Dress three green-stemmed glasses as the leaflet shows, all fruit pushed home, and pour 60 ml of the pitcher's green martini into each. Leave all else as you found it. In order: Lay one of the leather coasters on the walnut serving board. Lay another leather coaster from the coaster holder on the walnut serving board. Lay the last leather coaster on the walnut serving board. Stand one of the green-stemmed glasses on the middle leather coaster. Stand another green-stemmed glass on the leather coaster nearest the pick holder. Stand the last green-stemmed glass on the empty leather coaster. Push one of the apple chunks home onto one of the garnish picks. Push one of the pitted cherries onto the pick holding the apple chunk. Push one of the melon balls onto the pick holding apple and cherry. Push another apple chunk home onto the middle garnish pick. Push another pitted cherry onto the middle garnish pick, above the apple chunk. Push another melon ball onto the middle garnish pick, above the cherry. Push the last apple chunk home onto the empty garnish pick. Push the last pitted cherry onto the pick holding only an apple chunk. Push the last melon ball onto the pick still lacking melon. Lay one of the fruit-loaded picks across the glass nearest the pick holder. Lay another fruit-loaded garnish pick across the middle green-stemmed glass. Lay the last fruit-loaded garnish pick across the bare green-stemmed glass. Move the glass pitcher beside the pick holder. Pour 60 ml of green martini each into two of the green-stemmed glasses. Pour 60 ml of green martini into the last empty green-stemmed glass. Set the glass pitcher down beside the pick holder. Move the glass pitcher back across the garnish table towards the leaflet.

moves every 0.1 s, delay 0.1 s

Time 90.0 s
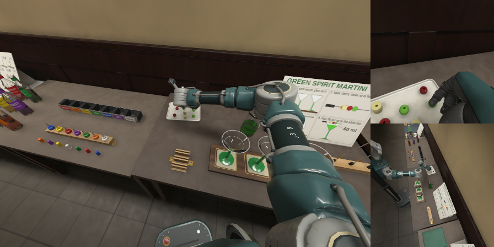C549 R504629391475591533579500561018t515524624i515570625m506544574r490540566l479539560e565560320 E487549

R494527504e485515502
R494523505e487510501
R496516504
hold
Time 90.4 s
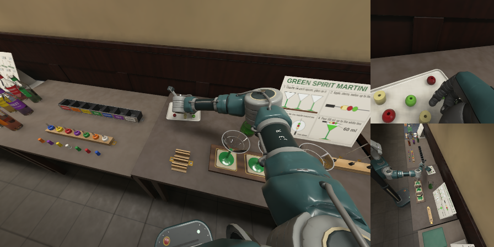C549 R502640393475591534579500561018t515524624i515570625m506544574r490540566l479539560e559566321 E487549

R499500499
hold
Rt500504500i500497500
hold
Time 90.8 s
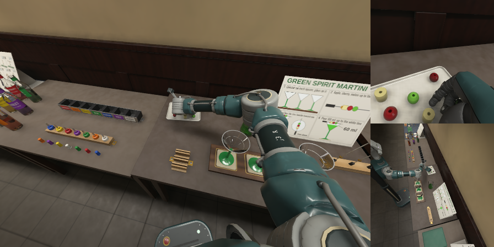C549 R501642394475591534579500561018t515524624i515570625m506544574r490540566l479539560e558567321 E487549

Ri500497500
Rt500503500i500497500
Rt500503500i500497500
Ri500496500
Rt500503500
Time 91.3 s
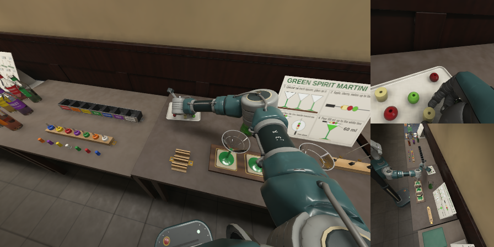C549 R501642394475591534579500561010t515529624i516565625m506544574r490540566l479539560e558567321 E487549

Rt500503500i500496500
Ri500496500
Rt500501499i500498499
Rt500506498i500494498m500500498r500500498l500501498
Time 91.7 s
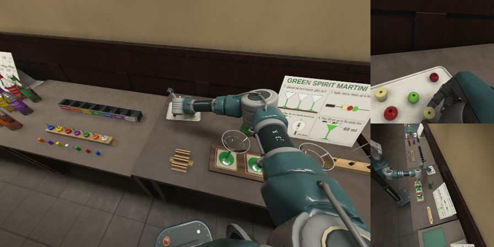C549 R501642394475591534579500561008t515531624i516563626m506544574r490540566l479539560e558567321 E487549

Rt501511497i502490497m500500497r500500497l501500497
Rt501512497i502490497m500500497l501501497
Ri502489497m500500497r500500497l501501497
Rm500500497r500500497
